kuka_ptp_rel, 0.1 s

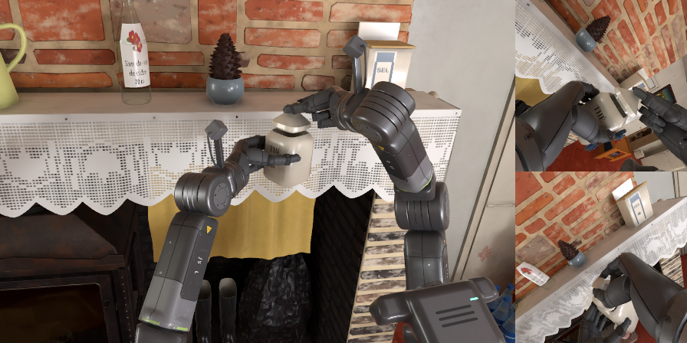R joints 159 19 -82 64 -120 115 -56, 370 -202 1740, 93 11 -34, 12 -99 2, 4, tips 16 33 123, 16 60 124, 7 44 63, -10 43 56, -22 41 51. L joints 119 5 -56 61 -59 47 -103, 375 -186 1655, -51 -86 -3, -86 51 1, 72, tips 15 -5 125, 21 -92 126, 4 -92 126, -12 -92 122, -27 -88 110. Torso joints 388. Camera -13 452 1968, 52 -74 -44, -81 -59 4

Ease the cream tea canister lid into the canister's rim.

R: PTP_REL {A1 0.65, A2 -0.73, A3 -1.80, A4 -0.78, A5 0.80, A6 0.18, A7 0.24}
R: GRIP(0.0)
L: PTP_REL {A1 0.02, A2 -0.03, A3 0.01, A4 -0.07, A5 0.02, A6 0.03, A7 -0.03}
L: GRIP(57.3)
